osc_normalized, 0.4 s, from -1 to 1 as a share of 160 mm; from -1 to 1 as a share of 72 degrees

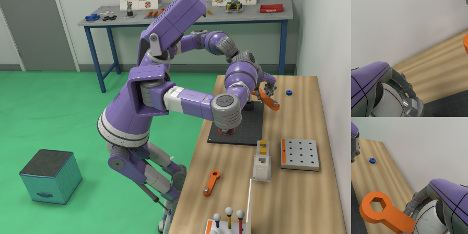R 518 -64 202, 1 0 -100, 93 36 0, 24, tips 16 26 124, 24 65 126, 7 65 125, -10 43 56. L 493 142 162, 0 0 -100, -100 -1 0, 34, tips 16 -21 124, 24 -71 125, 7 -70 125, -10 -43 56. Base. Camera 216 -1323 970, -6 83 -55, 99 -1 -12

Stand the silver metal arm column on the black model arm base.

[0.000, 0.000, 0.000, 0.000, 0.000, 0.000, 0.80, 0.000, 0.000, 0.000, 0.000, 0.000, 0.000, 0.000, 0.000, 0.000, 0.000, 0.000, 0.000, -0.011, 0.004, -0.077, 0.000, 0.000, 0.000, 0.59, 0.000, 0.000, 0.000, 0.000, 0.000, 0.000, 0.000, 0.000, 0.000, 0.000, 0.000, 0.000, 0.000, 0.000, 0.000]
